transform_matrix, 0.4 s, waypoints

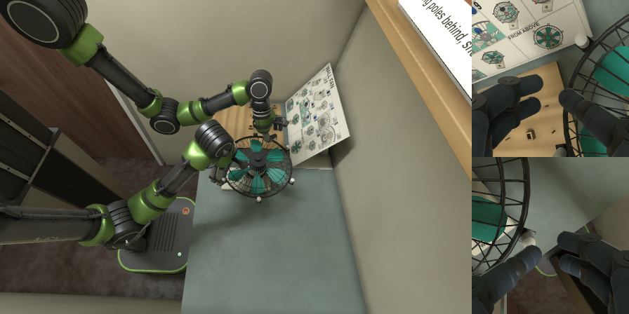R 441 41 214, -12 -25 -96, -44 -86 27, 14, tips 0 -16 146, 12 15 146, -12 15 146. L 641 235 226, 48 25 -84, -35 -82 -45, 14, tips 0 16 146, 12 -15 146, -12 -15 147. Base. Camera 498 -269 877, -1 51 -86, 100 3 0
right matrix: 0.890 -0.439 -0.121 0.441 -0.455 -0.856 -0.245 0.041 0.004 0.274 -0.962 0.214; gripper: 0.014; thumb: 0.000 -0.016 0.146; index: 0.012 0.015 0.146; middle: -0.012 0.015 0.146
left matrix: 0.802 -0.351 0.482 0.641 -0.510 -0.823 0.249 0.235 0.310 -0.446 -0.840 0.226; gripper: 0.014; thumb: 0.000 0.016 0.146; index: 0.012 -0.015 0.146; middle: -0.012 -0.015 0.147
base: 0.000 0.000 0.000

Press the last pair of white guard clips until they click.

right matrix: 0.890 -0.439 -0.126 0.440 -0.456 -0.855 -0.247 0.041 0.001 0.277 -0.961 0.214; gripper: 0.015; index: 0.012 0.014 0.146; middle: -0.012 0.015 0.147
left matrix: 0.379 -0.711 0.592 0.708 -0.913 -0.392 0.114 0.225 0.151 -0.584 -0.798 0.208; gripper: 0.015; thumb: 0.000 0.017 0.145; middle: -0.012 -0.016 0.147
